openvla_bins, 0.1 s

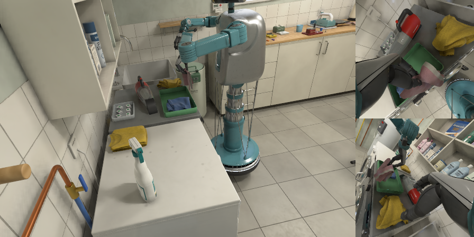R 18 -546 1669, -6 96 28, -49 22 -84, 78, tips 15 0 125, 21 93 125, 4 93 125. L 55 -324 1481, 47 75 47, 87 -47 -12, 0, tips 15 -38 125, 21 -51 126, 5 -49 126. Base. Camera 1555, -10 -84 -53

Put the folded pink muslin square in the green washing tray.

128 128 128 128 128 128 207 128 128 128 128 128 128 128 128 128 133 130 130 128 125 129 0 128 128 128 128 128 128 128 128 128 128 128 128
